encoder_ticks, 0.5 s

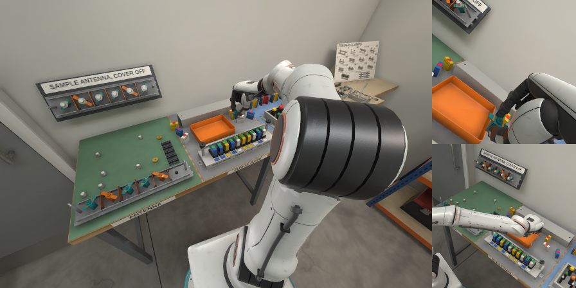R joints 33 1 107 36 52 -88, 613 -185 172, 21 3 -98, 95 22 21, 3, tips 32 47 177, 30 85 180, 8 57 91, -14 54 84, -30 53 77. Torso joints 394. Base. Camera 18 130 611, 67 -23 -71, -32 -95 0
2423,2058,3261,2453,2644,1051,3,32,47,177,30,85,180,8,57,91,-14,54,84,-30,53,77,394,0,0,2048

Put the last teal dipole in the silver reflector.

2335,1932,3390,2450,2727,956,0,32,50,176,30,83,179,8,57,91,-14,54,83,-29,54,78,394,0,0,2048
